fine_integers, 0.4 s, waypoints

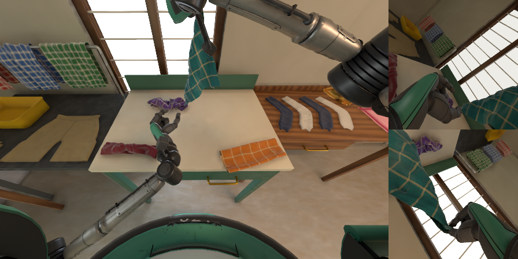R 618 -1 1334, 91 -42 1, 39 83 -41, 0, tips 11 42 124, 19 51 125, 6 45 63, -10 43 56, -22 41 51. L 449 86 1060, 92 -39 0, -39 -92 1, 22, tips 14 -21 124, 15 -73 125, 6 -44 74, -10 -40 66, -22 -39 59. Base. Head 0 48. Camera 95 0 1394, 64 0 -77, 0 -100 0
61755,-103,133352,131,15989,-6680,0,1069,4160,12426,1853,5058,12541,649,4478,6276,-967,4323,5560,-2190,4146,5060,44882,8562,106012,19948,-3981,20005,2210,1443,-2121,12420,1502,-7264,12525,611,-4399,7416,-963,-4005,6582,-2151,-3894,5921,0,0,0,10,8393

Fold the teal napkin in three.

63099,290,132538,2221,16050,-8382,0,1667,5451,11949,1926,3828,12031,650,4460,6252,-977,4344,5551,-2137,4107,5129,45529,4890,106749,20646,-2848,20698,2360,1543,-2027,12420,1491,-7299,12522,604,-4393,7419,-968,-4007,6567,-2101,-3974,5878,-12,3,0,5,8394
